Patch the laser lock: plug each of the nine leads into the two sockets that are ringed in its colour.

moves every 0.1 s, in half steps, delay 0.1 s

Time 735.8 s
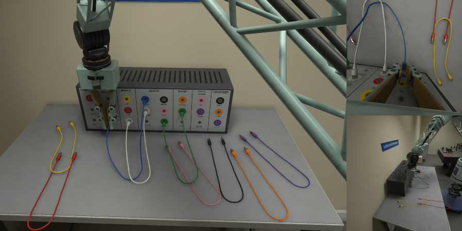C533 R436635447500600504400500504012e482467374

R499500504
hold
hold
R499500504
R499500508
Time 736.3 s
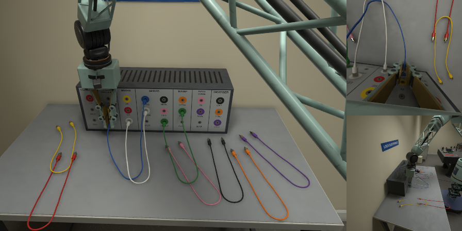C533 R436635448500600504400500503012e483468375

R500500512
R500498514
R500498516
R499500518
R499500518506500501500
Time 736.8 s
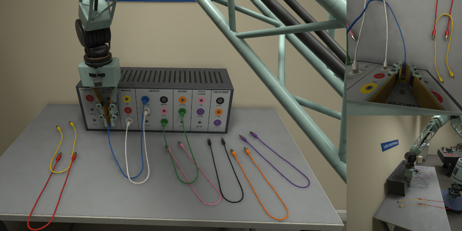C533 R436635451501600503400501504012e483470377

R499500518
R500500514
hold
hold
R499500508502500502500
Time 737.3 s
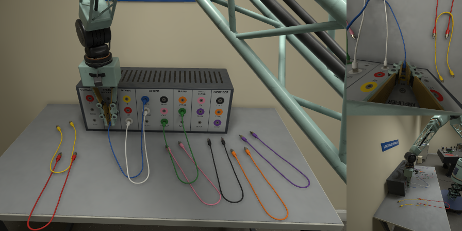C533 R436635452501600504400500504012e483470377

R498500502500500502510
R500500500
hold
hold
R500498500
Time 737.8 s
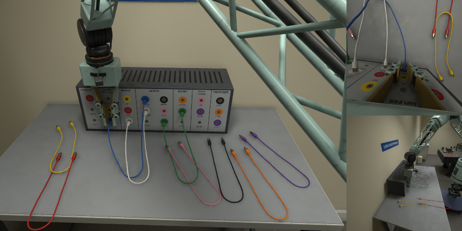C533 R436635452500600503400500504022e484470377

R499488494
R498478486
R484472471500498500500
R466476457
R444496441500494498500
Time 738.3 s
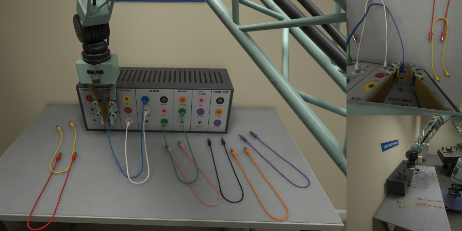C533 R433630446499600504400499503022e482465373

R429516435502492498500
R425532434502492498500
R430534441500492500500
R444536453500494500500
R458536468500496502500
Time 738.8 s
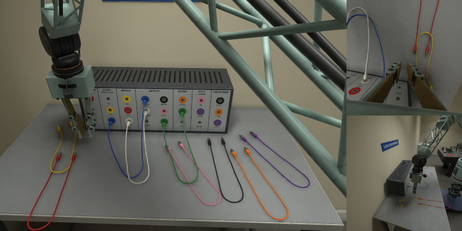C533 R416636432500600505400501496022e471467365

R478530483
R493522495
R500512500
hold
hold
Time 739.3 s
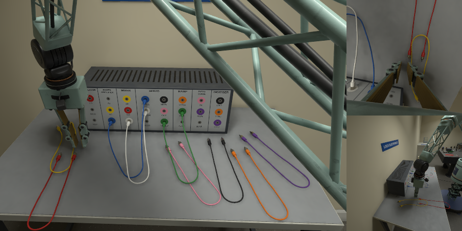C533 R412642429500600505400500495022e466471364

hold
hold
R500512500
R500524500
R500530500
R498522500
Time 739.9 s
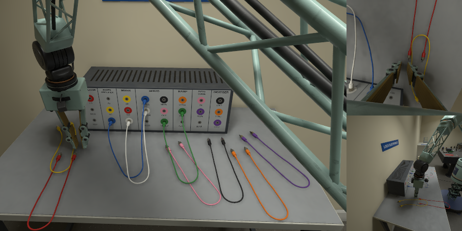C533 R412645428500600505400500495022e465473365

R488510498
R479504495
R481500481
R491500464
R499500453
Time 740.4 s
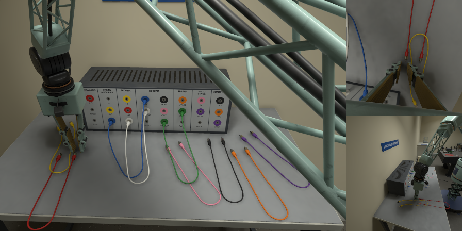C533 R409648426500600505400500495022e462474364

R501500452
R504500462
R503500476
R502500488
hold
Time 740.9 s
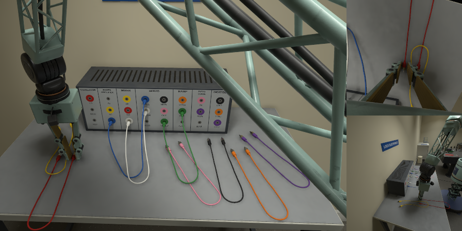C533 R409647417499600506400500495022e461470360

hold
R500500500498500500478
hold
R500500500500500500500
hold
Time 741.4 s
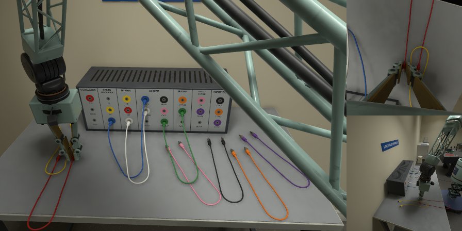C533 R409647416499600505400500495012e461471360

hold
hold
R500488500
R504476503
R522458515
R542450528500502500500
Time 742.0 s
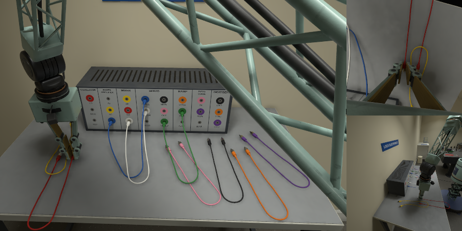C533 R410644417499600506400500495012e463467359

R565448542498504500500
R576456549498506500500
R581464552
R583466553498504498500
R583468555500506498500
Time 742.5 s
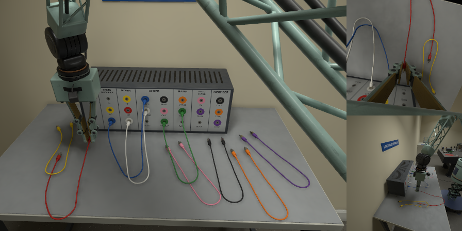C533 R426633427499600505400499498012e476459363

R583470555500506498500
R579472552500506498500
R572474549
R560478543501502496500
R545484535501502496500
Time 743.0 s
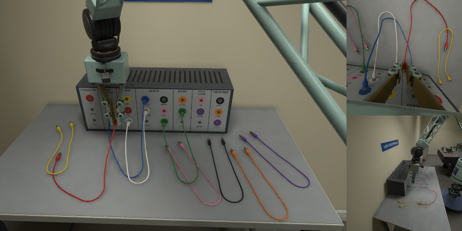C533 R447625441498600504400498503012e491454369

R527492526
R510498518
R501500510
hold
hold
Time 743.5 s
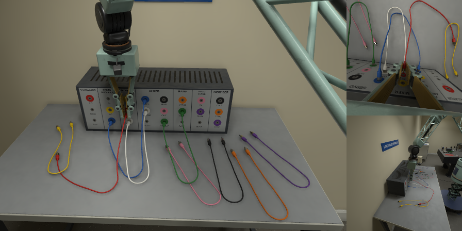C533 R454623447500600504400500504012e495454372

hold
R499500504
R501500510
R500500512
R500500514
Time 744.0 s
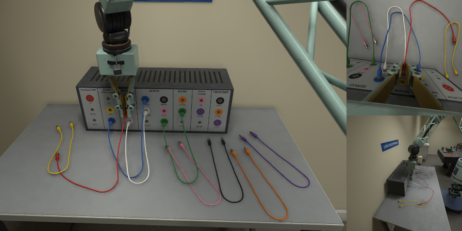C533 R454623448500600505400500504012e495455372

R500500514
R501500518504500501500
R499500520
R499500522506500501500
R499500520
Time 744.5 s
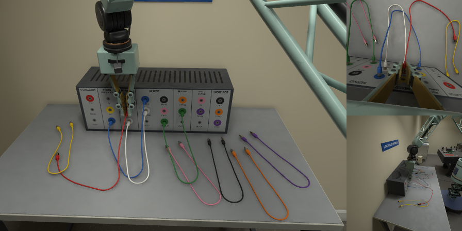C533 R454623450501600504400500504012e495456374

hold
hold
R499500508502500502500
R500500502500500502510
R500500502
